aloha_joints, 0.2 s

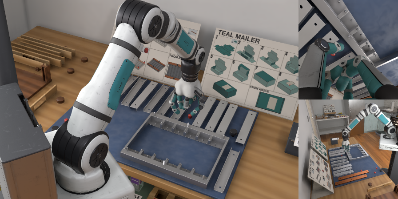R joints -25 37 95 0 48 -98, 577 242 895, 0 -1 -100, -54 84 0, 44, tips 0 -28 146, -20 7 92, 18 25 147, -18 25 147, 14 4 120. Torso joints 663. Base. Camera -183 -720 1833, 42 69 -59, 87 -50 4
[-0.437, 0.642, 1.662, -0.006, 0.836, -1.704, 0.28, 0.000, -0.028, 0.146, -0.020, 0.007, 0.092, 0.018, 0.025, 0.147, -0.018, 0.025, 0.147, 0.014, 0.004, 0.120, 0.663, 0.000, 0.000, 0.000]

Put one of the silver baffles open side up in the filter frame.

[-0.483, 0.758, 1.481, -0.001, 0.894, -1.661, 0.28, 0.000, -0.029, 0.147, -0.020, 0.007, 0.093, 0.018, 0.025, 0.147, -0.018, 0.025, 0.147, 0.016, 0.005, 0.117, 0.663, 0.000, 0.000, 0.000]
